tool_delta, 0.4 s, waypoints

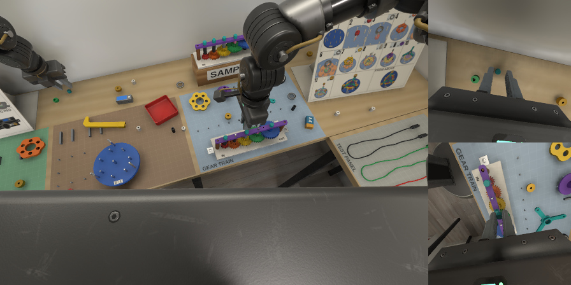R 96 510 301, 0 100 0, -24 0 97, 13. L -587 591 519, -7 97 25, 96 0 28, 26. Base. Camera 629, 0 91 42, 100 0 0

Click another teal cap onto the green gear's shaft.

R451493518500500494487 L500500500 B500500500
